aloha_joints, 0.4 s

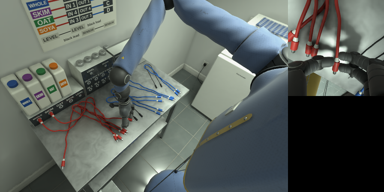R joints 97 15 -125 115 -60 0 -112, 555 -19 29, -12 -6 -99, 47 -89 -1, 7, tips 0 -15 157, 15 14 159, -15 16 160. Torso joints 806. Base. Camera 244 391 898, 31 -55 -77, -80 -59 10
[1.697, 0.267, -2.178, 2.012, -1.043, 0.001, -1.952, 0.05, 0.000, -0.015, 0.157, 0.015, 0.014, 0.159, -0.015, 0.016, 0.160, 0.806, 0.000, 0.000, 0.000]

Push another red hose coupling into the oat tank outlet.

[1.678, 0.301, -2.083, 1.896, -1.076, 0.174, -1.540, 0.00, 0.000, -0.006, 0.153, 0.015, 0.006, 0.156, -0.015, 0.007, 0.156, 0.805, 0.000, 0.000, 0.000]
